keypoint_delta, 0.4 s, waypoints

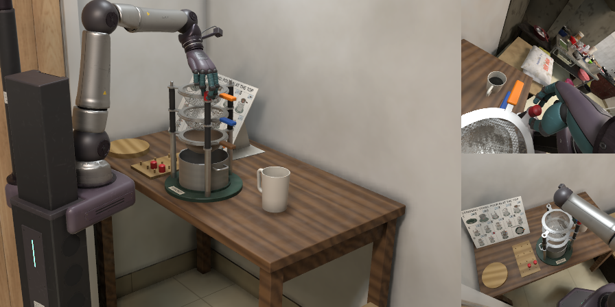R -65 573 1973, 1 100 0, 49 -1 -87, 30, tips 15 24 124, 23 69 125, 6 69 125, -10 41 65, -22 39 59. Base. Camera 937, 0 36 93, 100 -1 0

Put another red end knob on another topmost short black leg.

R488484504503499497498499505t500500500i500501500m500501500r500500500l500500500 B500500500
